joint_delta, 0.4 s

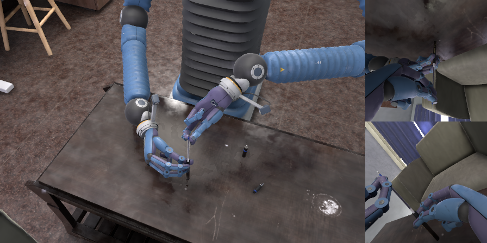R joints 30 11 -34 79 91 -19 12, 792 111 97, 8 99 -13, 100 -8 3, 6, tips 16 30 144, 24 51 143, 7 52 143, -10 36 58. L joints 40 42 -53 113 16 -38 -102, 782 123 214, 99 -16 6, 5 59 80, 0, tips 15 -37 144, 24 -47 141, 6 -48 143, -9 -35 60. Torso joints 226. Camera 1203 262 807, -59 -23 -77, -37 93 0

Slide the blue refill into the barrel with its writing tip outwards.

R500500500500500500500494t501518499i497490495m500491496r500500500 L467485498460455546504500t500493499i499503499m500504498r500500500
